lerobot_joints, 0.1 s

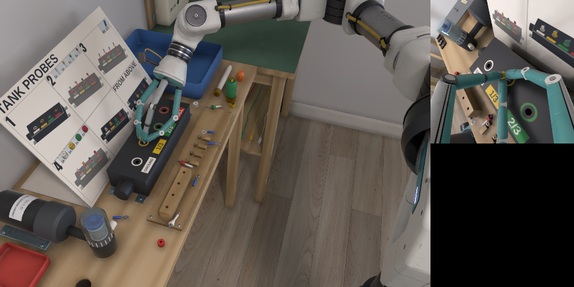R joints 91 55 -88 97 129 -55 102, 631 -97 80, 3 78 -62, 28 -60 -75, 5, tips 0 -9 198, 11 6 199, -5 4 198. Torso joints 265. Base. Camera 204 397 741, 29 -61 -73, -90 -44 1
{"j1.pos": 90.6, "j2.pos": 54.6, "j3.pos": -88.2, "j4.pos": 96.7, "j5.pos": 129.0, "j6.pos": -54.8, "j7.pos": 101.8, "grip.pos": 3, "thumb_x.pos": 0.0, "thumb_y.pos": -8.6, "thumb_z.pos": 198.2, "index_x.pos": 10.5, "index_y.pos": 6.1, "index_z.pos": 199.1, "middle_x.pos": -5.0, "middle_y.pos": 3.7, "middle_z.pos": 198.4, "t1.pos": 264.9, "forward.pos": 0.0, "left.pos": 0.0, "turn_left.pos": 0.0}

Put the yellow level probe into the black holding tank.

{"j1.pos": 91.6, "j2.pos": 54.6, "j3.pos": -89.0, "j4.pos": 96.8, "j5.pos": 127.5, "j6.pos": -55.8, "j7.pos": 103.1, "grip.pos": 0, "thumb_x.pos": 1.0, "thumb_y.pos": -1.5, "thumb_z.pos": 196.3, "index_x.pos": -2.1, "index_y.pos": -4.3, "index_z.pos": 193.0, "middle_x.pos": -1.0, "middle_y.pos": 3.4, "middle_z.pos": 197.2, "t1.pos": 264.9, "forward.pos": 0.0, "left.pos": 0.2, "turn_left.pos": 0.0}
